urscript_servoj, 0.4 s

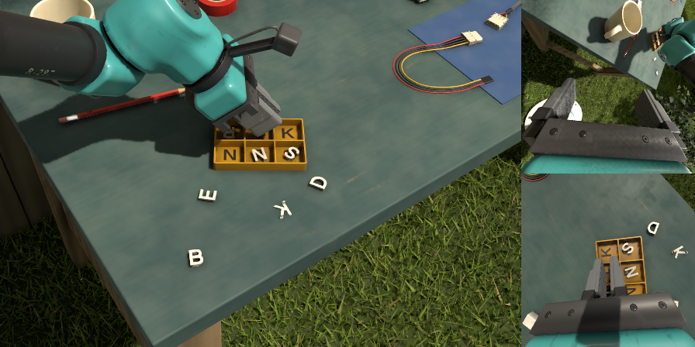R joints -18 72 69 -81 39 -83, 871 -1 37, 58 -22 -79, -34 -94 1, 10. L joints -6 11 136 59 -12 147, 456 229 188, 64 -15 -75, 35 -82 46, 94. Camera 623 -496 606, 28 56 -78, 91 -41 3
servoj([-0.3103, 1.2484, 1.2107, -1.4059, 0.6892, -1.4455]) # right
rq_move(227) # right
servoj([-0.1020, 0.1898, 2.3750, 1.0276, -0.2092, 2.5733]) # left
rq_move(0) # left

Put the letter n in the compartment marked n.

servoj([-0.2633, 1.1835, 1.3684, -1.7117, 0.6903, -1.1812]) # right
